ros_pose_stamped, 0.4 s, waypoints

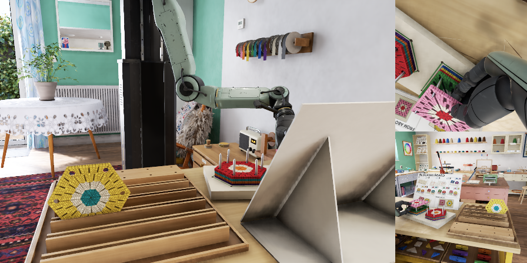R 598 204 83, 90 -43 -5, -4 5 -100, 1, tips 20 45 148, 31 65 150, 8 65 150, -14 51 67. Camera 1164 -453 304, -85 48 -20, 49 87 2
pose: {position: {x: 0.5975, y: 0.2041, z: 0.0830}, orientation: {x: -0.381, y: 0.618, z: -0.576, w: 0.376}}
gripper: {position: 0.0011}
thumb: {thumb_x: 0.0196, thumb_y: 0.0449, thumb_z: 0.1483}
index: {index_x: 0.0306, index_y: 0.0649, index_z: 0.1505}
middle: {middle_x: 0.0080, middle_y: 0.0654, middle_z: 0.1497}
ring: {ring_x: -0.0137, ring_y: 0.0514, ring_z: 0.0675}

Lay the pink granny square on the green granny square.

pose: {position: {x: 0.5986, y: 0.2031, z: 0.0780}, orientation: {x: -0.398, y: 0.644, z: -0.548, w: 0.356}}
gripper: {position: 0.0000}
thumb: {thumb_x: 0.0210, thumb_y: 0.0554, thumb_z: 0.1453}
index: {index_x: 0.0288, index_y: 0.0589, index_z: 0.1478}
middle: {middle_x: 0.0082, middle_y: 0.0618, middle_z: 0.1482}
ring: {ring_x: -0.0136, ring_y: 0.0506, ring_z: 0.0680}
